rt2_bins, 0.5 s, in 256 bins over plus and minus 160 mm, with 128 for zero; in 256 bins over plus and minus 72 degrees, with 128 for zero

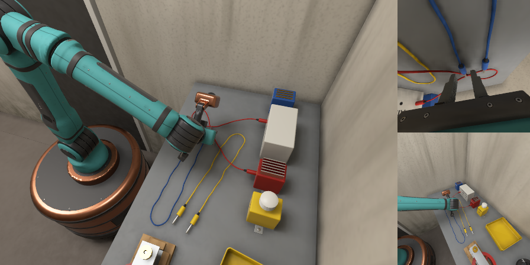R 666 -120 32, 25 59 -77, -92 39 0, 30. Camera 673 -634 702, -4 61 -79, 100 0 -5

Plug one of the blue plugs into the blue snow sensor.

0 128 129 122 128 128 128 186
